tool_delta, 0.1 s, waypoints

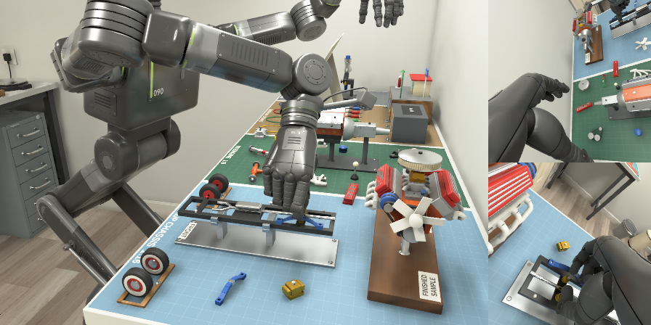R 83 328 581, 1 100 0, -30 0 -96, 8, tips 18 30 106, 18 63 106, 6 44 74, -10 40 65, -22 39 59. L 307 65 1055, 0 100 0, -12 0 99, 96, tips 15 12 123, 21 -106 124, 4 -106 125, -13 -107 122, -28 -104 102. Base. Camera 1181, -1 38 93, 100 2 0

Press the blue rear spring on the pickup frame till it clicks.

R498499518500500499502t500499500i499502503m500500500r500500501l500500499 L499500501500500498500 B500500500
